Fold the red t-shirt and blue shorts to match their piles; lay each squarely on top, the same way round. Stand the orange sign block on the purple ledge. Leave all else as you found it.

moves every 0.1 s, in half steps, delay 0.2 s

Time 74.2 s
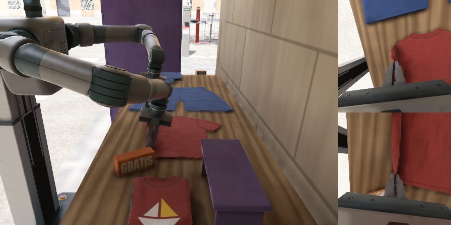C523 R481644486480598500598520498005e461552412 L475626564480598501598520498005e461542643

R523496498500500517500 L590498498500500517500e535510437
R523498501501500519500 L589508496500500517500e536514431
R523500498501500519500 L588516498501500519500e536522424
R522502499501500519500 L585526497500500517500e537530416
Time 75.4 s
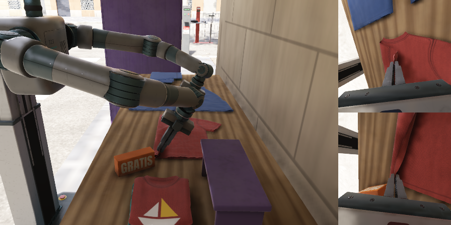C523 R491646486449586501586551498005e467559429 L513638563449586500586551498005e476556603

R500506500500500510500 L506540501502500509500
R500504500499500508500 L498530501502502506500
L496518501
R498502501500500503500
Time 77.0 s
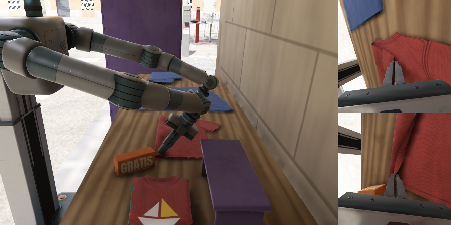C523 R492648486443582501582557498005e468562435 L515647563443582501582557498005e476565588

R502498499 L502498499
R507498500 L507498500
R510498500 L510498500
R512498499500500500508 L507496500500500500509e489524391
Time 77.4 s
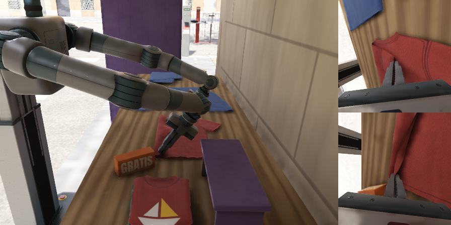C523 R492647486443582501582557498005e468562435 L516647563443582501582557498005e476565586

R507496500 L500494500e494518420
R503494500500500500514 L492490499500500500514e501506467
R500490500 L488488501e504494509
R498494501500500500513 L490492503502500499513e507492522
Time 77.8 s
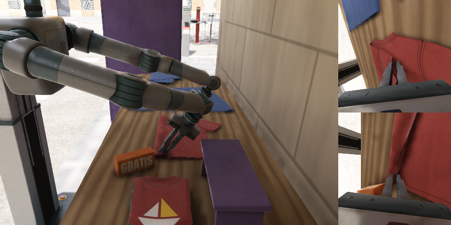C523 R494647486442582501581558498025e469563437 L518647563442582500582558498025e475567575

R498492501 L491488504e506494518
R497496500 L492494503e502496516
R503492500501500494500 L498488501499500496500
R507486500501500487500 L501484502499500488500
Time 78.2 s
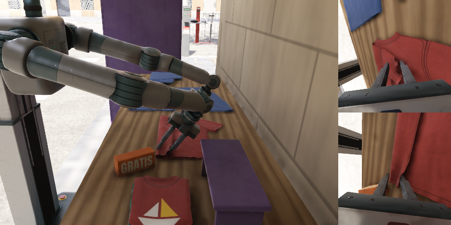C523 R494646486442582501582558498040e469562437 L518646563443582501582557498039e476566578

R516478501499500478500 L510476503499500478500
R523470501499500471500 L514470502499500471500
R528466501500500466500 L518464501498498467500
R532462499500500463500 L522460499497498462500
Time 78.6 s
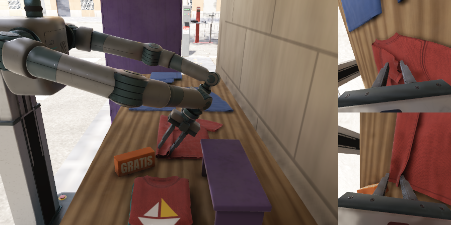C523 R496644486450587501587550498040e468558432 L519643563450587502587550498039e477559593

R534460500499500461500 L523458498497498462500
R534456500499500461500e494448465 L522456499497500462500
R536454501499500461500e492448466 L522454499497500462500
R534452500499500461500e492450469 L520452500499500461500e484452566
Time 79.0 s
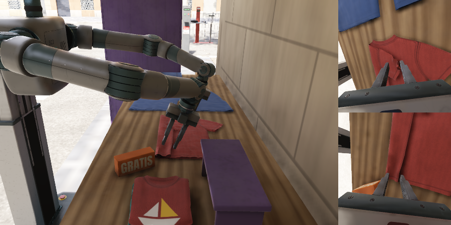C523 R502638486469595500595531498040e467551425 L523637563468595501595532498039e475550608

R534450500500500463500 L516452501499500461500e483452562
R533450501500500466500 L514450499498500464500e482452556
R528456501500500470500 L510456500497500470500
R521468502499500476500 L507466500498500477500
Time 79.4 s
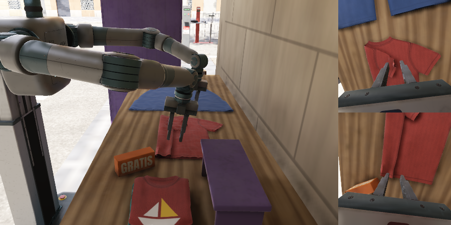C523 R507631486487599500599513498040e466544421 L526631564487599501599513498039e473544617

R513478501 L503478500
hold
R500494500500500497500
L497496500499500498500
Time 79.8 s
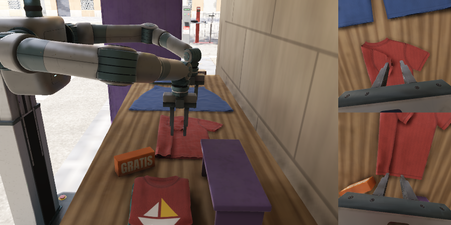C523 R511626486499600499600501498040e465539418 L528626564499600500600501498039e471539624

R497498500
hold
hold
hold
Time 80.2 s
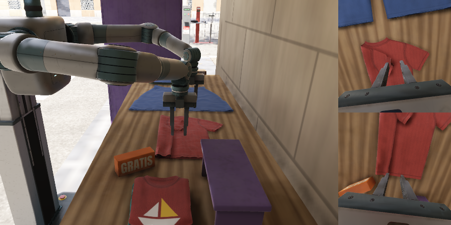C523 R511626486500600500600500498040e465539417 L528626564500600499600500498039e470539625

hold
L500500500
L503500500
hold
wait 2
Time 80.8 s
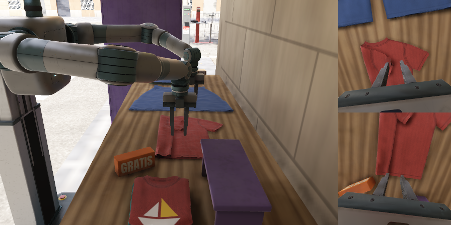C523 R511626486500600500600500498040e465539417 L528626564500600499600500498039e471539624

hold
B502500500
B509500500
B520500500
B532500501
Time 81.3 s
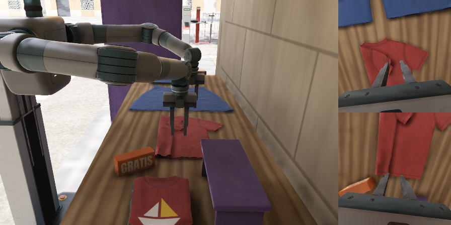C523 R511626486500600500600500498040e465539417 L529626564500600499600500498039e471539624

B539500501
B541500500
B538500500
B531500500
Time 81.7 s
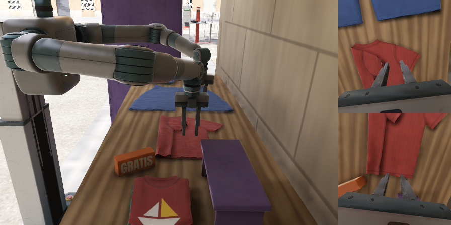C523 R525627486500600500600500498040e477539417 L542627564500600499600500498039e482539624

B520500501
hold
hold
hold
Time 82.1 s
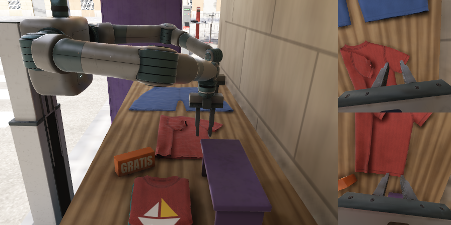C523 R537627486499600500600501498040e490539416 L554627563500600499600500498039e495539624

hold
hold
hold
hold
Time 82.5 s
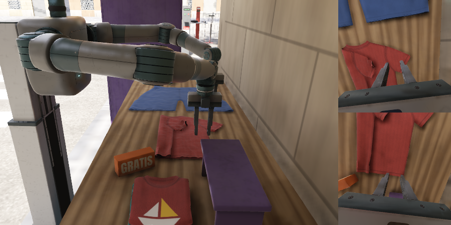C523 R535626486500600500600500498040e490539417 L552626563500600499600500498039e495539624

hold
hold
hold
hold
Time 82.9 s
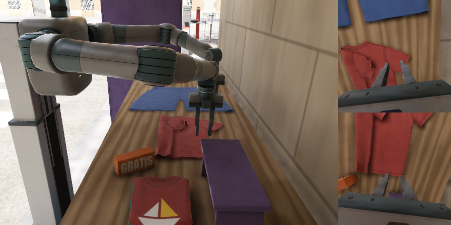C523 R536626486500600500600500498040e490539417 L553626563500600499600500498039e495539624

R500500500 L500500500
R504508499 L510508497
R510516497 L522516496
R518532497 L537532493
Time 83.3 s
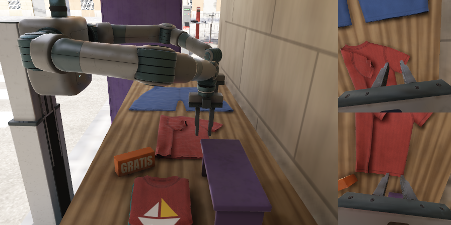C523 R536627486500600500600500498040e490539417 L554626563500600499600500498039e495539624

R524542495 L546544491500500500497
R524552495 L548552492502500499497
R522554496 L542554494
R516556498 L534554495
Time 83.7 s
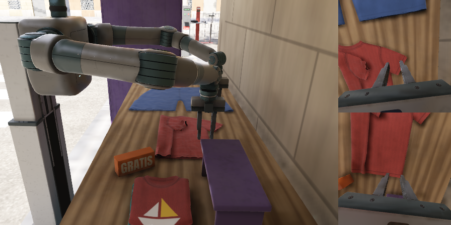C523 R539633485499600500600501498040e491543419 L560633562499600499600501498036e498544617

R512554499 L525554497500502497500
R507548500 L515548497
R504540499 L507540500
R502524499 L502526499
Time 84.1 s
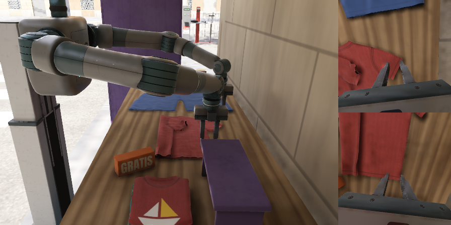C523 R542642485499600500600501498040e491549421 L565641562500600500600500498036e499550611

hold
hold
R497500500
hold
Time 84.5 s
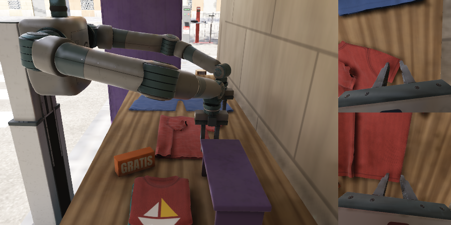C523 R542645485500600500600500498040e491550422 L566645562500600500600500497036e499552610

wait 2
R497504500 L497504500
R497512500 L497512500e502506486
R497520500 L496520498
R497526500 L496524498
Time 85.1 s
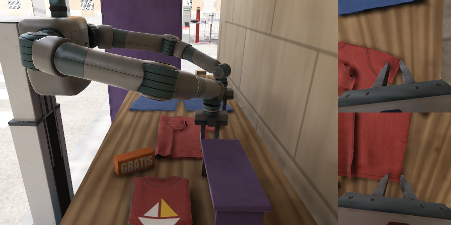C523 R542645485500600500600500498040e491551422 L566645561500600500600500497036e499553610

R497526500 L498524497
R497524500 L497524500
hold
hold
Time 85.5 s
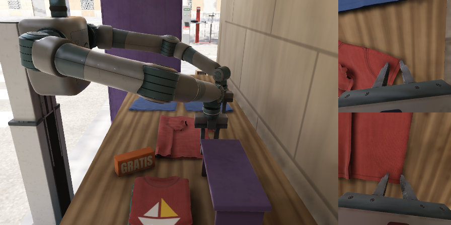C523 R542649485500600500600500498040e491553422 L565649561500600500600500497036e499554609

hold
R498502501 L497504500
hold
hold
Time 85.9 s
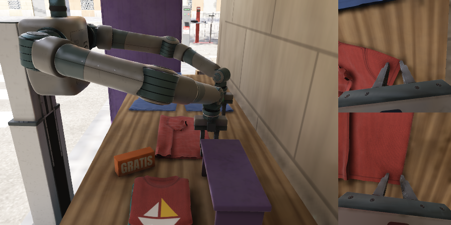C523 R542651485500600500600500498040e491554423 L566650561500600500600500498036e499555608

R496502501502500499493 L496504501500500500492
R493502500502500499490 L493504500500500500490
R491502502500500500491 L491504502500500500495
R490502500500500500490 L490504500500500500492
R490502500500500500496 L488504501
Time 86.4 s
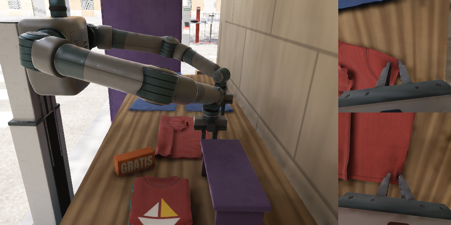C523 R542650485500600500600500498026e491554423 L565650561500600500600500498024e499555608

R490502500500500500497 L488504501501500502496
R490502500
R490502500500500500493 L488504501501500502495
R490502500
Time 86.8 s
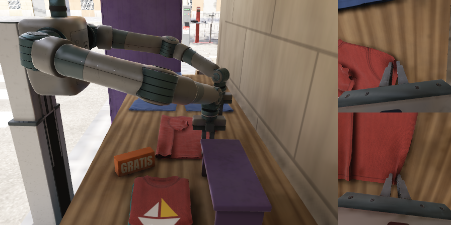C523 R540650485500600500600500498017e491554422 L564650561500600500600500498015e499555609

R490502500500500500497 L488504501500500500497
R487502499 L488504501
R487502499 L488504501
R487502499 L488504501
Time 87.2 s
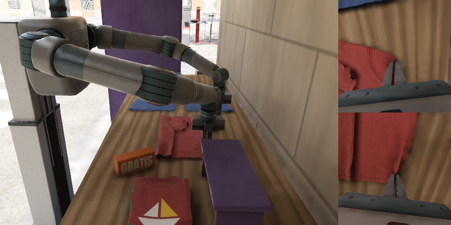C523 R540650485500600500600500498006e491554421 L563650561500600500600500498005e499555610

L488504501500500500495
R492502499
hold
hold
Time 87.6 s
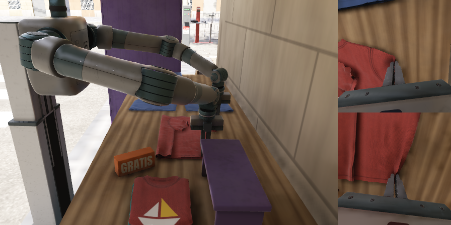C523 R538650485500600500600500498006e490554421 L562650561501600500600499498003e498555611

hold
R496498501 L496494501
R496494501 L494484502
R496490501 L491468502
R496488501499500498495 L488454501
R493484500499500496500 L483442500500500497500
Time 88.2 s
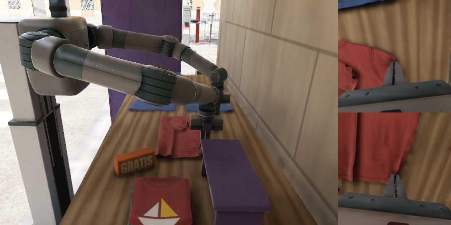C523 R538650485500600500600500498005e490554420 L562650561500600500600500498003e498554612

R490482500501500492500 L474436502500500493500e493456535
R490482500501500487500 L464432502499500488500
R487482499500500483500 L454430502498500484500
R484482499499500481500e493480480 L442434503500500483500
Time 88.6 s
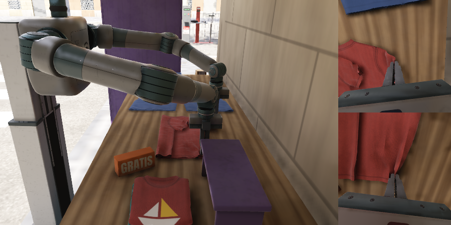C523 R537649485502600500600498498003e490552419 L560643561502600500600498498003e498549616

R483482500499500481500e492480479 L434440501500500483500
R480484500499500481500 L427448502500500483500
R478486501499500481500 L420454502499500481500
R477488499499500481500 L415464503499500481500
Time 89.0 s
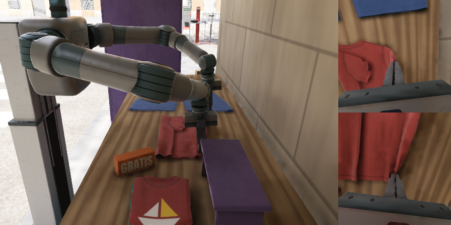C523 R535646485512599499599488498003e488549415 L551631561513599500599487498003e493539629

R477490499500500480500 L410470502499500481500
R476492501500500480500 L407480502500500483500e475490543
R476494501500500480500 L405486503500500483500e477496537
R476496501500500480500 L407496502500500483500e481502531
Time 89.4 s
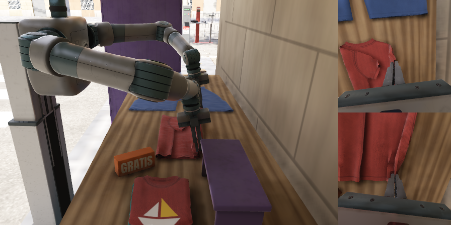C523 R532644485522597499597478498003e487548411 L538626562523597499597477498003e488536638

R476498501500500480500 L408504503499500481500e483512525
R476500501499500481500 L410514502499500481500
R477504499499500481500 L412522502499500481500
R478504501499500481500 L418532503499500481500
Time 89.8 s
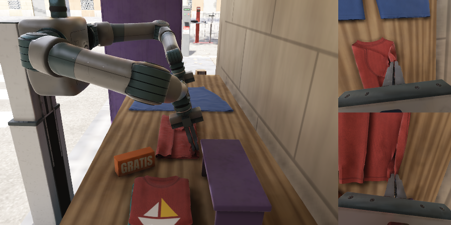C523 R528643485533594499594467498003e485550409 L524625562533594499594467498003e485537643

R480504500500500480500 L424538501499500481500
R483506500500500480500 L433544500500500480500
R484508499500500480500 L440550499500500480500
R486510501500500480500 L450554500501500482500
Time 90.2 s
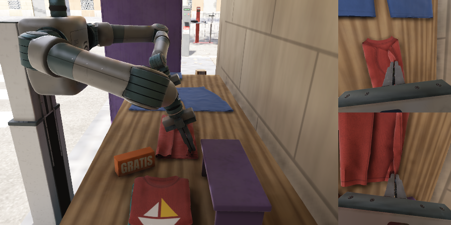C523 R525644485542591499591458498003e484553408 L511630563543590499590457498003e484545644

R490508500500500480500 L460556500500500483500
R491508502500500483500 L470554500500500483500e497564490
R494506502501500484500 L478548501499500486500
R496506501499500488500 L486538501499500488500
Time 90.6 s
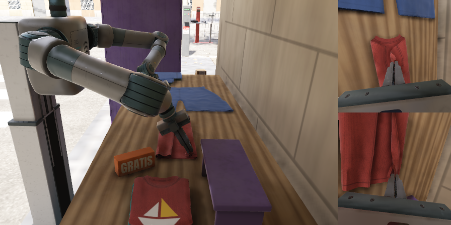C523 R523646485551586499586449498003e483558407 L504639563551586499586449498003e483557642

R497506500500500490500 L493528500498500491500
hold
L497508500
L497502500
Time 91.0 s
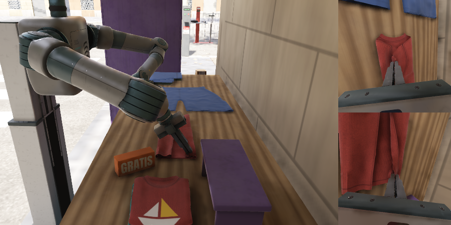C523 R523647485556583499583444498003e482560407 L502645563556583499583444498003e482562641

hold
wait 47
R497498500e504496505 L497498500
R494498499e504492502 L496498501
R493498500e504496505
